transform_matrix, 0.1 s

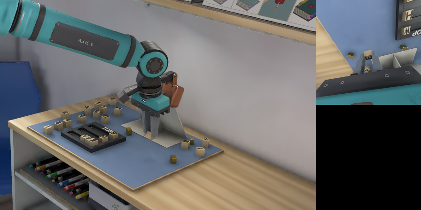R 641 -251 868, 15 3 -99, 6 100 4, 21. Camera -392 -1174 1490, 70 61 -36, 68 -73 7
matrix: -0.987 0.061 0.147 0.641 0.067 0.997 0.032 -0.251 -0.144 0.041 -0.989 0.868; gripper: 0.021

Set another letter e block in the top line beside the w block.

matrix: -0.872 0.478 0.108 0.632 0.475 0.878 -0.053 -0.207 -0.120 0.005 -0.993 0.868; gripper: 0.000
